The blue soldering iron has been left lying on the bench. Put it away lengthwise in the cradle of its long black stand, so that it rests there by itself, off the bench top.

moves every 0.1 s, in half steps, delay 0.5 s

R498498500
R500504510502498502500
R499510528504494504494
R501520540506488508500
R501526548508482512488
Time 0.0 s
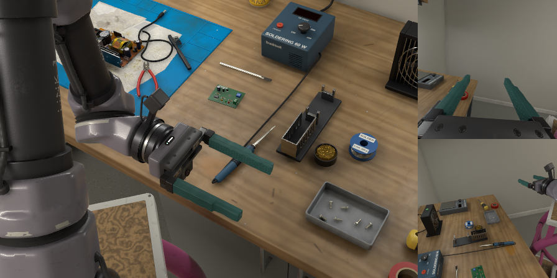C551 R505659353585507448449491415080e450559369

R501532550510476516500
R501534550512472520495
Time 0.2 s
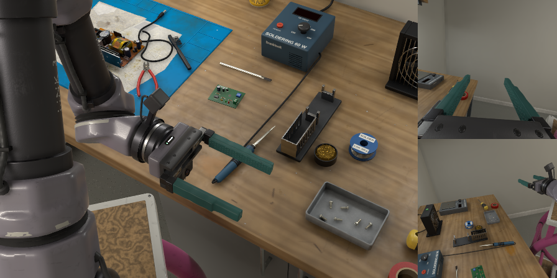C551 R505659353585507448449491415080e450559369

R499538552509472524500
R497540556509472524494
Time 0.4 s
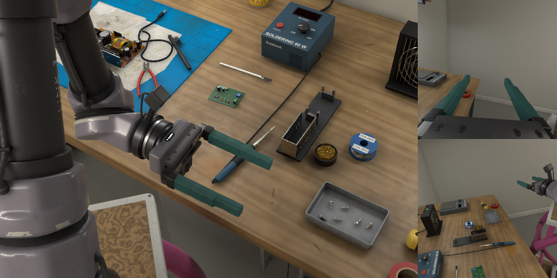C551 R505660356586509450450492414080e450559369

R497544560509470524500
R495546560507470524495
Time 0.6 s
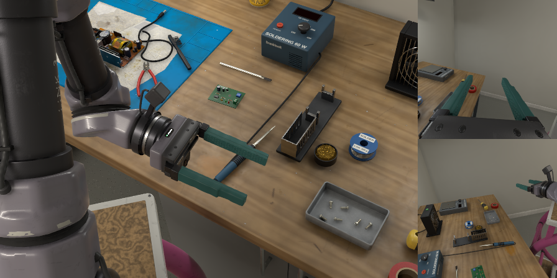C551 R505664362589515457458492410068e450559369

R493548560505470524500
R493550562503470524494
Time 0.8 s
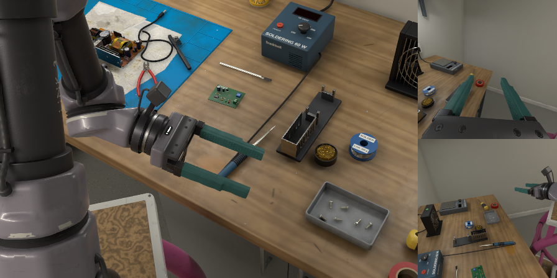C551 R505668367591524467468493405063e451558368

R492550564503470524500
R490550564501470526496
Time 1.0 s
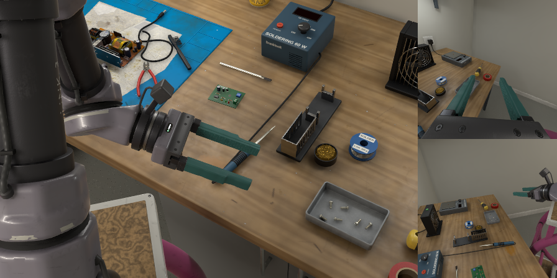C551 R505673374592533477478493403057e452557367

R491548560499470526500
R489548558499472524500
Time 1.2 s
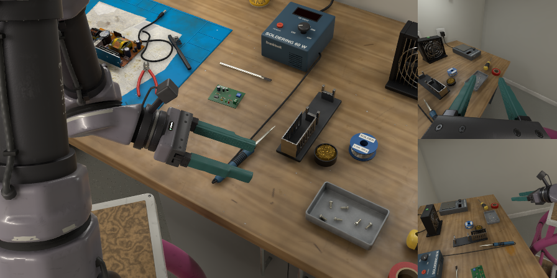C551 R504678380590541488490494401052e453557366

R489546556497470524500
R487544552495470524500
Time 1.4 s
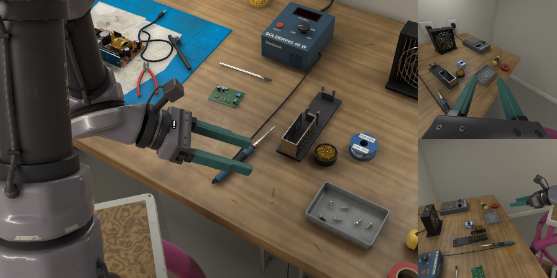C551 R504683387587549498501494400046e455557367

R489540546495470524500
R487538542495470524497
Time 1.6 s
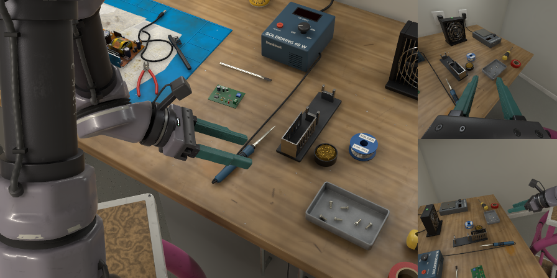C551 R503687392583555505509495401042e457558367

R487534534493470524500
R487532528491470524500
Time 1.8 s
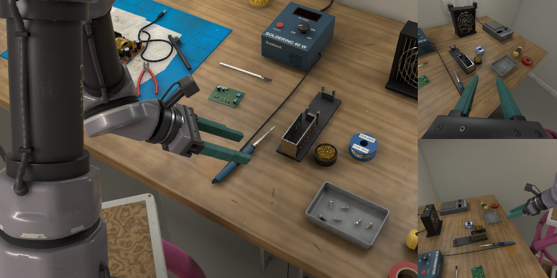C551 R502694400576564515522496403042e460559368

R487528522489470524500
R488524518487470522500
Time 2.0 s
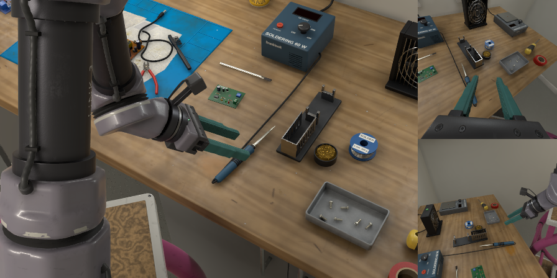C551 R500699405568570521533496406042e463560368

R488520512490472520500
R490516506490478516500
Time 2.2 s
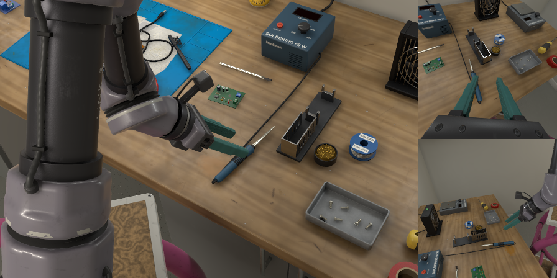C551 R499703409559576526544497410042e467560368

R492512502492482512500
R494508500494486510500
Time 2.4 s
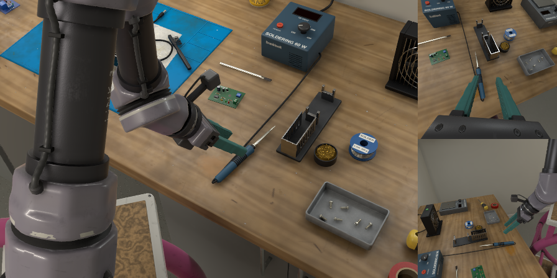C551 R498706412550582529553498415039e471561367

R498506498496490506500
R498504498498494504500
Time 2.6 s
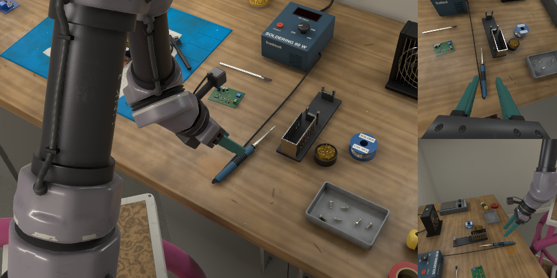C551 R497709414540587530562499422039e475561366

R498504498498498502500
hold
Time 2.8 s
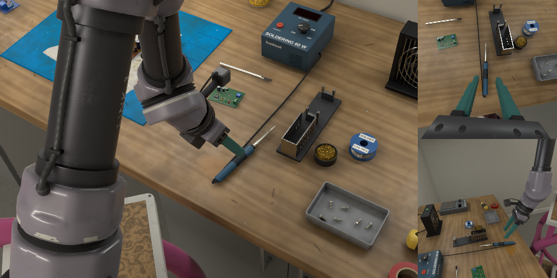C551 R496710414535589530567499426039e477561366

R498498500
hold
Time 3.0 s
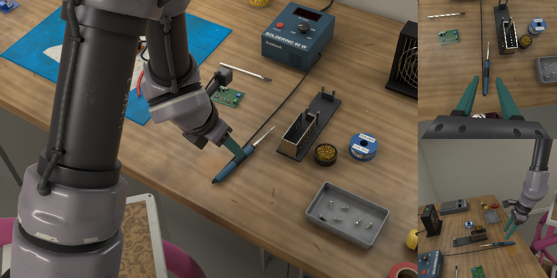C551 R496712414530591529571500429039e478561365

hold
hold
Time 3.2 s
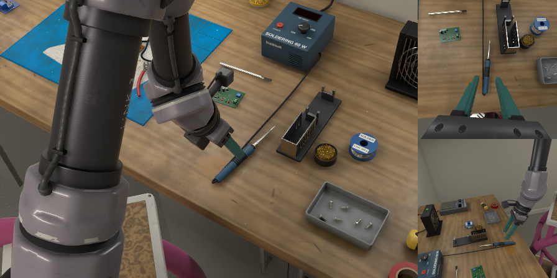C551 R495712414527592529573500431039e479562365

hold
R496496498
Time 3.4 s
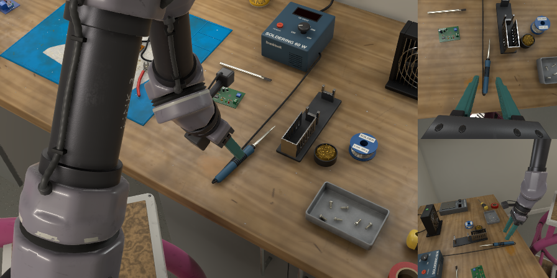C551 R495713414527592529573500431039e479562366

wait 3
R500514502
R502530506
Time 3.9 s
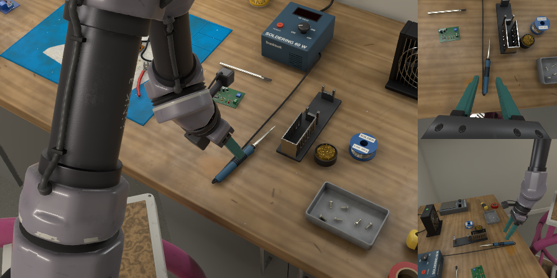C551 R495712414527592529573500431039e479562365

R506546508
R508552508
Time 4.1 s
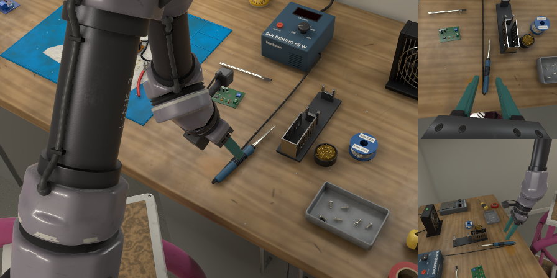C551 R495712414527592529573500431039e479561365

R508548508
R506536506
R502522504
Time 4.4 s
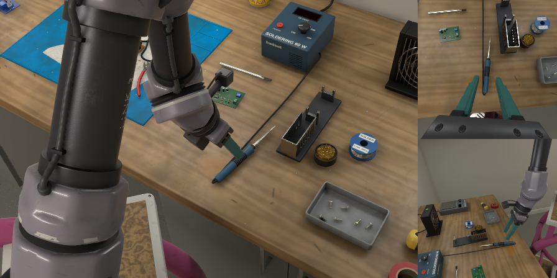C551 R495712414527592529573500431039e480562366

R500514502
hold
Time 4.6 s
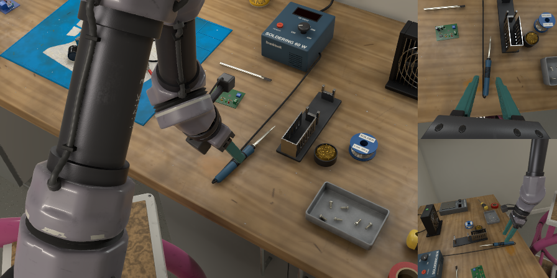C551 R496718415527592529573500431039e483566369

hold
hold
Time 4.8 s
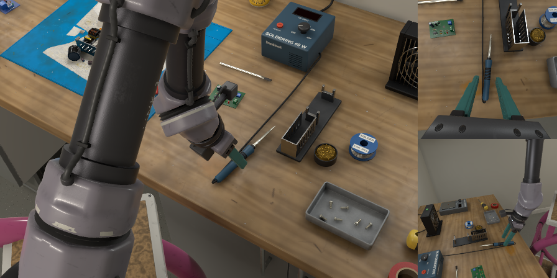C551 R497724416527592529572500431039e487571373

R500498498500502500461
hold
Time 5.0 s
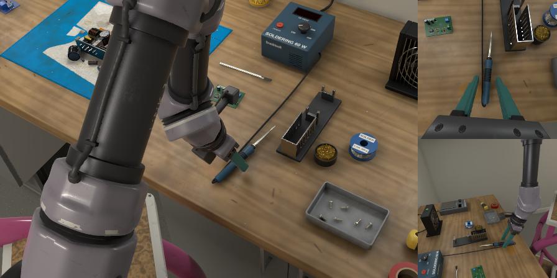C551 R497726416527592529573500431039e489574375

hold
R498498500
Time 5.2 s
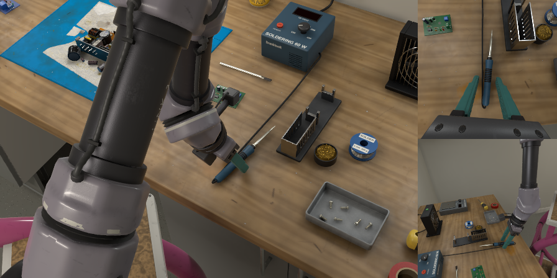C551 R497727417527592529573500431039e490575375

hold
hold
hold
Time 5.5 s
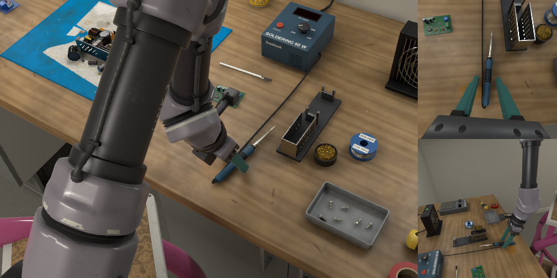C551 R497727417527592529573500431039e490575375

hold
R498486502500504500500
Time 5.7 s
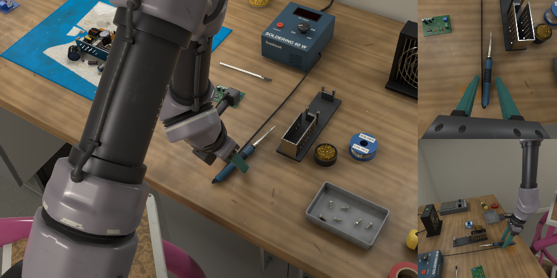C551 R497727417528592528572500431025e490575375

R498472504500510500500
R498460506500518500500
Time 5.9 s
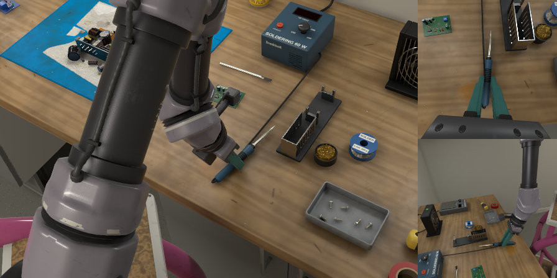C551 R497727417528592528572500431015e490575375

R500456508500524498500
R502454510500532498500
R502456510500536500500
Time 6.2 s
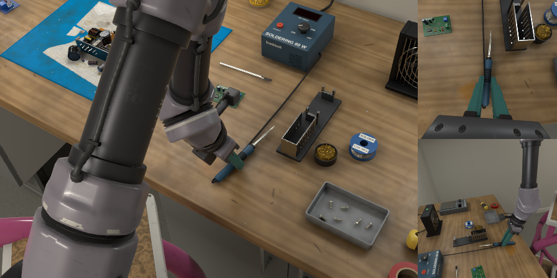C551 R497727417528592528572500431015e490575375

R504460512500538500500
R506464512500540500500
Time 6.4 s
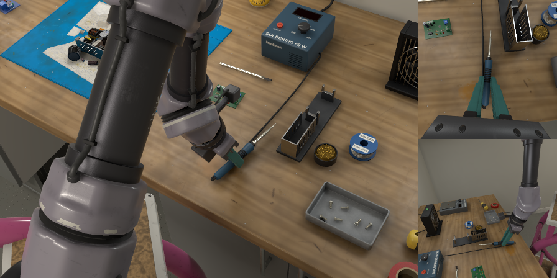C551 R497725417528592528570500428015e487573375

R508468512500540500500
R510470510500540500500
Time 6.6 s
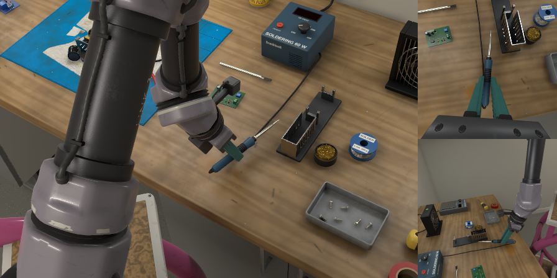C551 R497720418531592525563500423015e482569373

R512472510500540500500
R514474512500540500500
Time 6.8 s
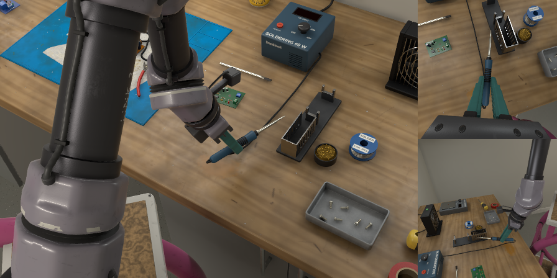C551 R498717419533592522556500417015e476566373

R516476514500540500500
R518478514500538500500
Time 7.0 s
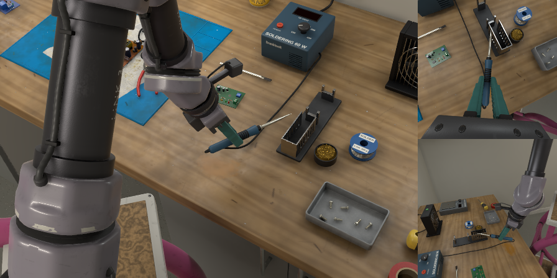C551 R498712421536592516540500408015e473565372

R520480514500538500500
R520482514500538500500
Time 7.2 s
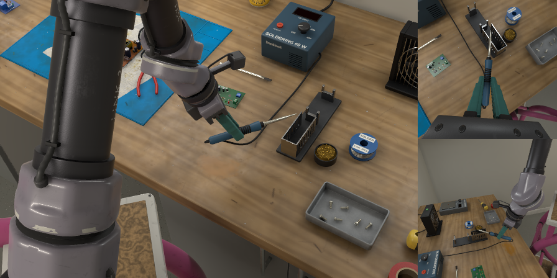C551 R499710422538592512530500405015e474564371

R522484515500540498500
R526486515500540498500
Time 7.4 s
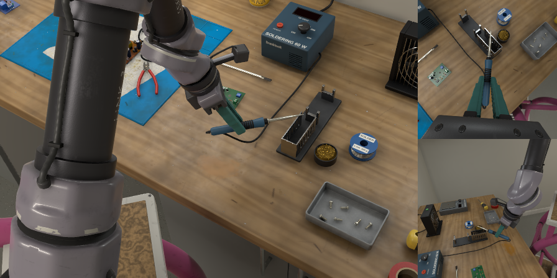C551 R501707423539592505512500401015e475564371

R526490515500538500500
R528494515500538500500
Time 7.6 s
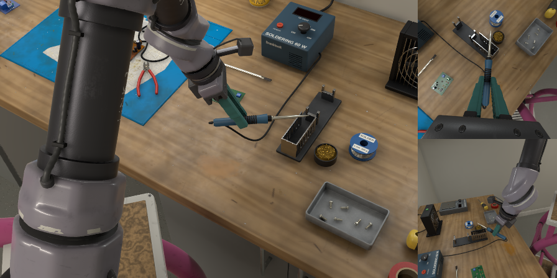C551 R503705425539592499498500400015e476565371

R530494515500538500500
R530496515500538500500
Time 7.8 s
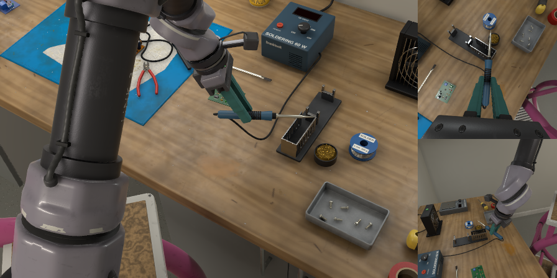C551 R505703427539592494484500401015e477567372

R530498515500538498500
R530500515500538498500
